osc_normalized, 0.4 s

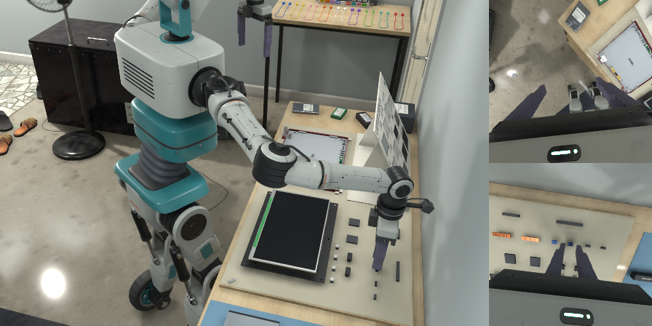R 204 -703 53, 0 0 -100, -82 -57 0, 28. L 475 119 313, 0 0 -100, 0 -100 0, 128. Base. Camera -660 -1162 1003, 53 62 -58, 77 -64 1

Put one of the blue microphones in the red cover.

[0.000, -0.003, -0.024, 0.000, 0.000, 0.021, 0.57, 0.000, 0.000, 0.000, 0.000, 0.000, 0.000, -1.00, 0.000, 0.000, 0.000]
